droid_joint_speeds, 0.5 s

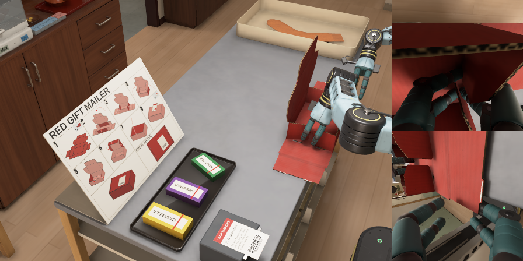R joints 80 83 -99 105 -41 62 -92, 400 -245 859, -2 79 -62, 1 -61 -79, 40, tips 18 -28 131, 19 29 131, -19 28 131, -19 -29 131. L joints 94 24 -101 100 -103 89 167, 481 88 856, 20 22 -95, -3 98 22, 0, tips 18 15 128, 19 1 125, -19 -4 127, -19 10 132. Torso joints 618. Base. Camera 311 1177 1764, 37 -67 -64, -88 -47 -1

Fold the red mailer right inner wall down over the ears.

[0.26, -0.20, 0.21, 0.08, -0.05, 0.08, 0.56, 0.74, 0.000, 0.000, 0.000, 0.000, 0.000, 0.000, 0.000, 0.000, 0.000, 0.000, 0.000, 0.000, -0.03, 0.00, 0.01, -0.01, -0.03, 0.00, 0.00, 1.00, 0.000, 0.000, 0.000, 0.000, 0.000, 0.000, 0.000, 0.000, 0.000, 0.000, 0.000, 0.000, 0.008, 0.000, 0.000, 0.000]
